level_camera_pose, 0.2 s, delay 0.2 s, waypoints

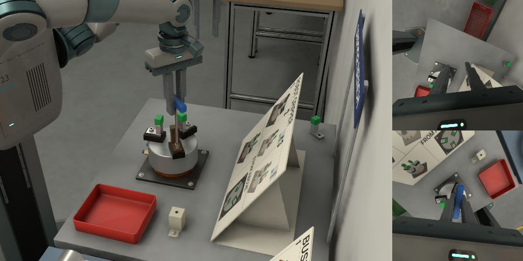R -54 636 982, 0 100 1, -86 0 -51, 17. L 26 550 1242, 0 100 0, 97 0 25, 44. Base. Camera 877, 0 58 81, 100 0 0
R486659496500600501414500449017 L506638560500600500597500525044 B500500500

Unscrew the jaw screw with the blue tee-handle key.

R486660496500600501400500508000 L507638560499600499597501525044
